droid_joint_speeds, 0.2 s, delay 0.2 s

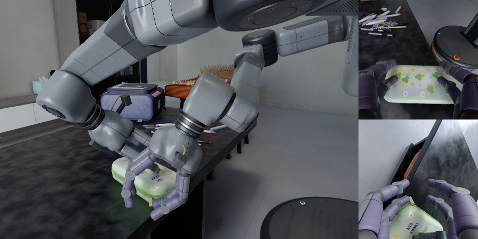R joints 74 -20 -110 78 47 -63 81, 477 420 40, 40 31 -86, 73 46 51, 40, tips 22 -30 176, 22 29 176, -22 29 176, -22 -32 176. L joints 85 67 -102 87 138 -76 -10, 569 296 84, -21 -71 -68, -96 29 0, 102, tips 22 61 176, 22 -61 176, -22 -62 176, -22 60 175. Torso joints 310. Camera 168 816 356, 48 -84 -26, -87 -49 0

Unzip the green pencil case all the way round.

[0.04, 0.06, 0.16, 0.10, 0.16, -0.06, -0.10, 0.74, 0.000, 0.000, 0.000, 0.000, 0.000, 0.000, 0.000, 0.000, 0.000, 0.000, 0.006, -0.001, 0.11, 0.11, 0.06, 0.17, -0.05, -0.06, 0.16, 0.22, 0.000, 0.025, 0.000, 0.000, -0.025, 0.000, 0.000, -0.036, -0.004, 0.000, 0.039, 0.005, 0.001]
